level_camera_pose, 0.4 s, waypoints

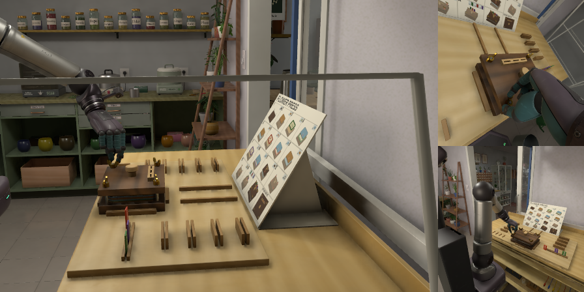R -294 320 1240, 1 100 0, 73 -1 -68, 8, tips 15 30 125, 15 62 125, 7 44 75, -10 40 66, -21 39 59. Base. Camera 427, 0 23 97, 100 1 0
R427580560501600500573499432008t500500500i500500500m500500500r500500500l500500500 B500500500

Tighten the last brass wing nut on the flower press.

R426578557499600500599501487017t500499500i497514502l501500500
